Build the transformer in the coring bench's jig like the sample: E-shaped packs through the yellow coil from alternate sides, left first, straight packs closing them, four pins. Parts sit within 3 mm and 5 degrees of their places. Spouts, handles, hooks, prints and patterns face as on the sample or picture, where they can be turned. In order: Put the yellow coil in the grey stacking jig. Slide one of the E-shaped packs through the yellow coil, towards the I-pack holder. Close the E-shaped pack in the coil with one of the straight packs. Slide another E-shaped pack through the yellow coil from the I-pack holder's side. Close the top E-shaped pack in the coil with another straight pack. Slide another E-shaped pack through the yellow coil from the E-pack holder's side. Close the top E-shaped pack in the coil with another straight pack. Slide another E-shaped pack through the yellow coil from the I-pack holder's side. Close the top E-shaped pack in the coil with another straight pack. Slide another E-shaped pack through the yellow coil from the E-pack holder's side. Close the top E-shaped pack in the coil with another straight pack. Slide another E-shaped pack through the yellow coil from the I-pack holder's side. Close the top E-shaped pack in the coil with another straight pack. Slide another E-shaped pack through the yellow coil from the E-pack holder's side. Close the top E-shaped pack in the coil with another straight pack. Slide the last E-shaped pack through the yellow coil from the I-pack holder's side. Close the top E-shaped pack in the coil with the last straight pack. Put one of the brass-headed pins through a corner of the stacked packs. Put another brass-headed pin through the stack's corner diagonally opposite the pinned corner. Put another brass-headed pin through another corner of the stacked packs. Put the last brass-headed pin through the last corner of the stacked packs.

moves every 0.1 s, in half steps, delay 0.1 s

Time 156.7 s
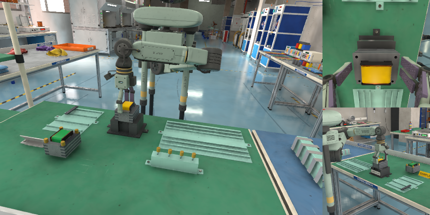C525 R468588439500600500518500598104e556536454

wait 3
R500488500
R496476501
R476474505
R453480509
R424492515e433488464
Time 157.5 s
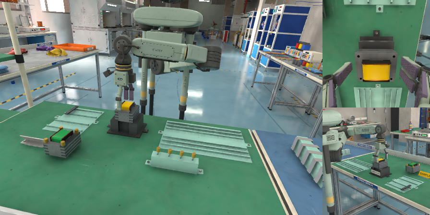C525 R465584439500600500518500598104e552533452

R406502520e414490458
R399510530e406490461
R397516539e404490468
R402522545e404496473
R404524549
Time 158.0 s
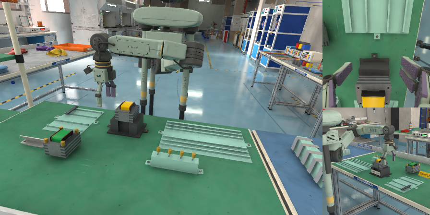C525 R440585447501600500518500598104e527530443

R407526552
R407528552
R408528551
R408528551
R405528553
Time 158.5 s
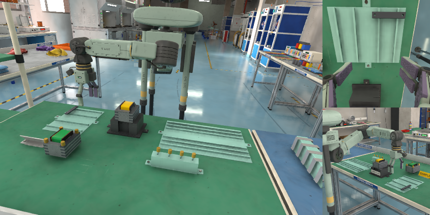C525 R413593462501600500518500598104e501531440

R406530550
R417536542
R436540531
R458538520
R477530509
